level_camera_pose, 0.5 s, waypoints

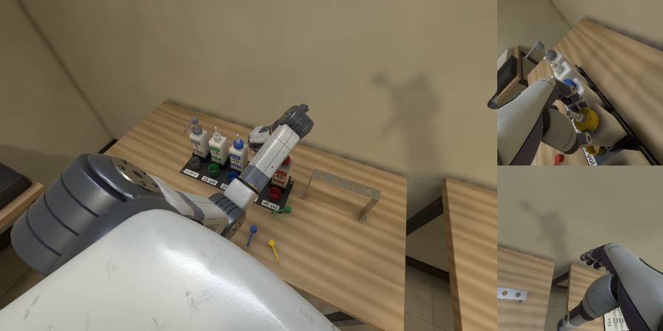R 417 201 321, 0 100 0, 69 0 72, 96, tips 15 -12 123, 21 106 124, 4 106 125, -13 107 122, -28 104 102. L 46 590 529, -2 100 1, 83 2 -55, 33, tips 15 -21 124, 24 -70 125, 6 -68 125, -10 -40 66, -21 -39 59. Base. Head 44 52. Camera 773, 0 79 61, 100 0 0
R604550330500600500569500572096t500500500i500500500m500500500r500500500l500500500 L512648382498600501583502445033t500500500i500500500m500500500r500500500l500500500 B500500500 E500500

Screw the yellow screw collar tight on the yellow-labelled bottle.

L511648382500600502491502400014t504461487i498519494m499517492r500500495l501498496
